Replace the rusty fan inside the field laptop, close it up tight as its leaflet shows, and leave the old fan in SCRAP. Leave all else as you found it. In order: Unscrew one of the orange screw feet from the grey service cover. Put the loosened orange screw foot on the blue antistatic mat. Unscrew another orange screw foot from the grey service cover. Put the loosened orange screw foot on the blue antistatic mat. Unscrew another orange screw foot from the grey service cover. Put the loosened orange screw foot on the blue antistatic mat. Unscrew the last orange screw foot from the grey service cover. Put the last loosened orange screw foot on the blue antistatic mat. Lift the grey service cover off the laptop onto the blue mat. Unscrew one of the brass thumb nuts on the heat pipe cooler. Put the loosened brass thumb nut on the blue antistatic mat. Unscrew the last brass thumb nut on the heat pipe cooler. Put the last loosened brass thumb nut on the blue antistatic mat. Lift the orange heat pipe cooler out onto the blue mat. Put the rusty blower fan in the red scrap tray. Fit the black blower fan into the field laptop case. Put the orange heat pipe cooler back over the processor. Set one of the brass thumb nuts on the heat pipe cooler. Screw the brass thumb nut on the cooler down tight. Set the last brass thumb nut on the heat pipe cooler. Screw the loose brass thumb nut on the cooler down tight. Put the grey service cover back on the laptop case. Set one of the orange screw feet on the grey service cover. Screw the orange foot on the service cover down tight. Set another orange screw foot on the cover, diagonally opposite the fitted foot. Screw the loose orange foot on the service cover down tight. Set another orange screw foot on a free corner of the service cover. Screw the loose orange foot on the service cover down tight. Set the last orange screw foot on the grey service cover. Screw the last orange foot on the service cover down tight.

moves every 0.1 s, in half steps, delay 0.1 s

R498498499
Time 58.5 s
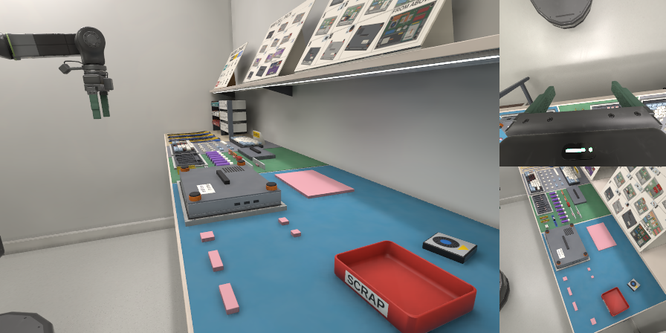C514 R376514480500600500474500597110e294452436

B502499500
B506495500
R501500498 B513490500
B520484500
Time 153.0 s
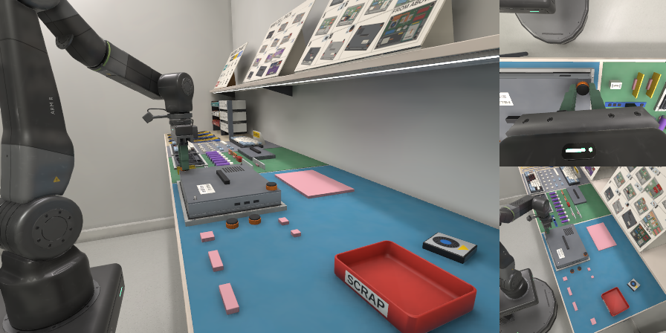C514 R449551449500600500441500581024e401449383

R502500501500378500500
R502500501500378500500
R502500501502378501500
R500500500502378501500
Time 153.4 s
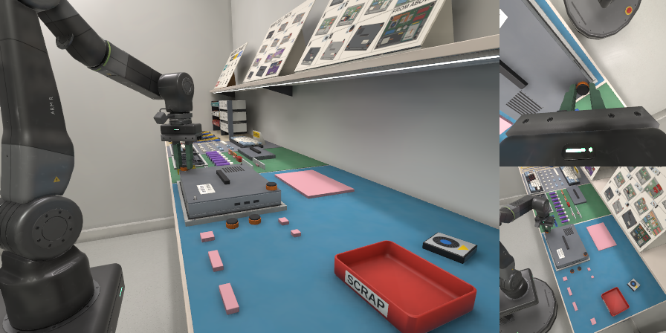C514 R449551449500600500400500505024e401449383

R499500502501378498500
R499500502500378500500
R500500500500378500500
R500500500502378501500
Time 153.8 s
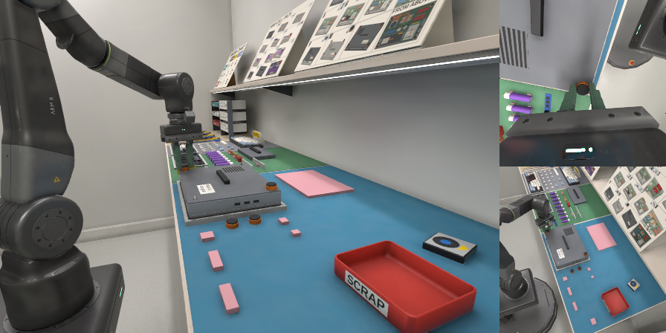C514 R449551449500600499434500425024e401449383

R500500500502378501500
R500500500500378500500
R500500500500378500500
R500500500500378500500
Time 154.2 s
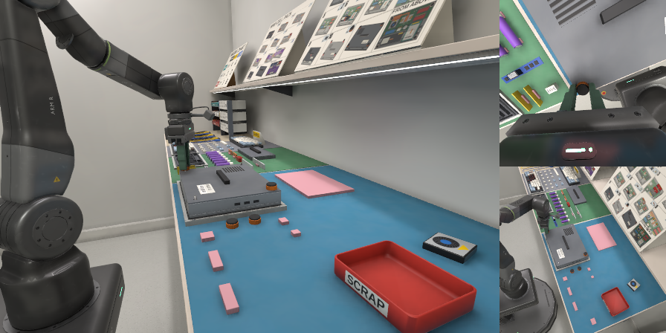C514 R449551449500600500517500402024e401449383

R500500500500378500500
R500498500500386500500
R500500500500426500500
hold
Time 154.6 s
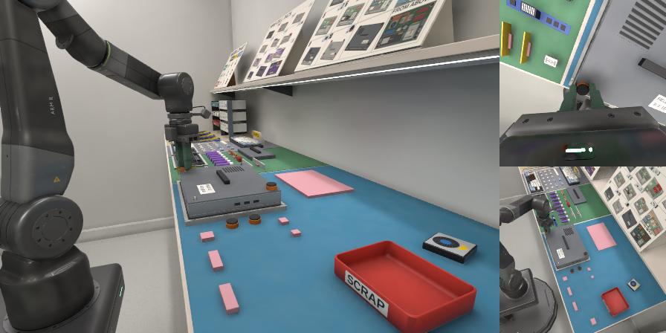C514 R449551449500600500580500440024e401449383

hold
R500500500500500500500
hold
R500500500500502500510
R500500500500506500507
R500500500500518500500
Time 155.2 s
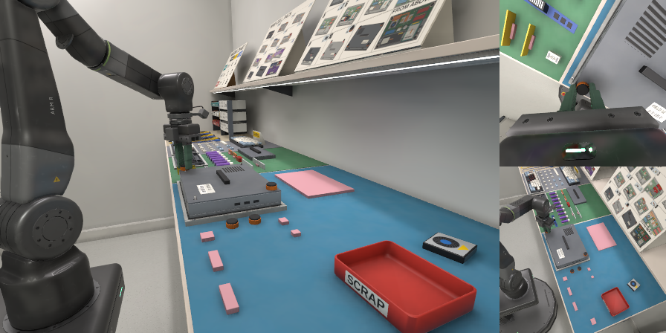C514 R449551449500600500580500440028e401449383

R500500500500558500500
R499498497500598500500
R499498497500618500500
R501500498500622500500
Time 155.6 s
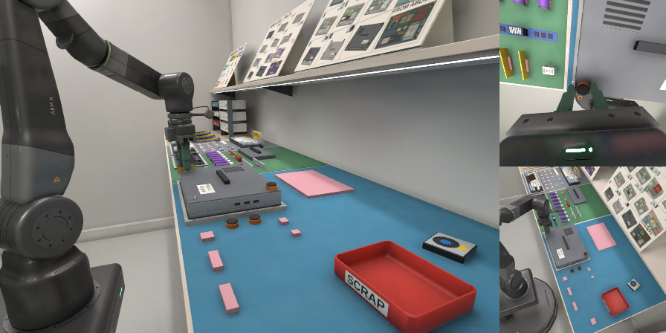C514 R449551450500600500532500405031e401449383

R501500498500622500500
R501500498500622500500
R500500500500622500500
R500500500500622500500
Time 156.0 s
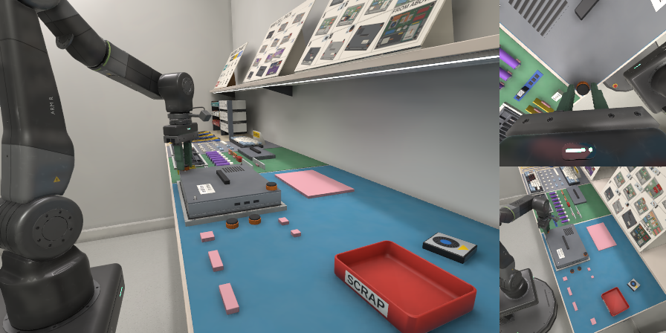C514 R449551450500600500446500416031e401449383

R500500500500622500500
R499500497500622500500
R499500497500622500500
R501498498500622500500
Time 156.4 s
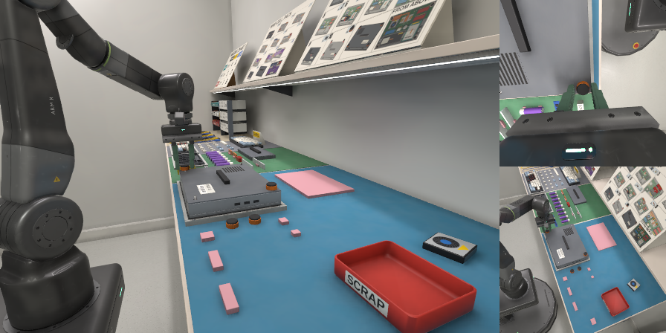C514 R449552449500600500400500490031e401449383

R500498500500622500500
R500500500500622500500
R501500498500620500500
R501500498500622500500
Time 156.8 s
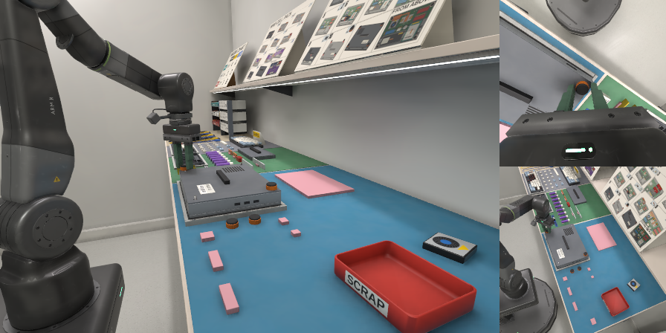C514 R449552450500600500430500571031e401449383

R501498498500622500500
R500498500500622500500
R498500499500622500500
R499500497500622500500
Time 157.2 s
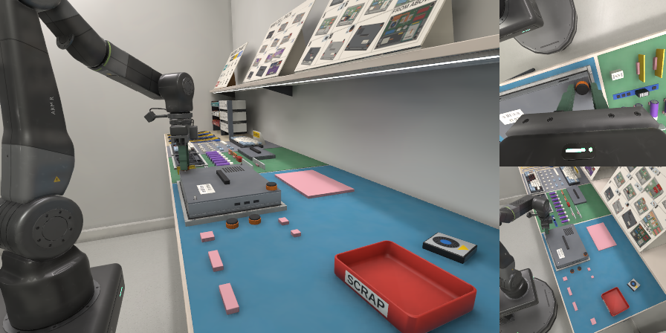C514 R449551450500600500512500599031e401449383

R501500498500622500500
R501498498501614498500
R500500500501572498500
hold
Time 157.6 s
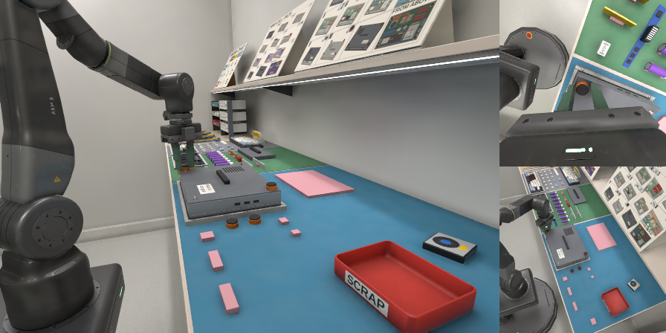C514 R449551450500600500577500564031e401449383

R501500498502504501500
hold
R501498498500500500500
hold
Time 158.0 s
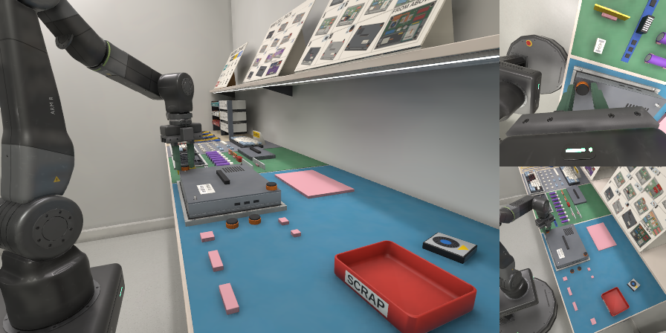C514 R449551449500600500578500563031e401449383

R500500500500498500489
R498500499500494500500
R499500497500482500500
R501498498500442500500
